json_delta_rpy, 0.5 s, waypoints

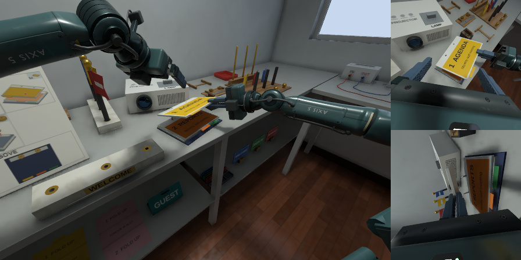R 609 -278 103, 79 55 -27, -24 -13 -96, 6. L 573 -104 210, 58 -50 -65, -64 -77 1, 110. Base. Head -20 34. Camera 113 -30 352, 78 -29 -56, -35 -94 0

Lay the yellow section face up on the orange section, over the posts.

{"right": {"position": {"x": 6.6, "y": 3.5, "z": -10.7}, "rotation": {"roll": 0.1, "pitch": -0.2, "yaw": -0.6}, "grip": 0.00}, "left": {"position": {"x": -0.2, "y": -0.1, "z": 0.1}}}
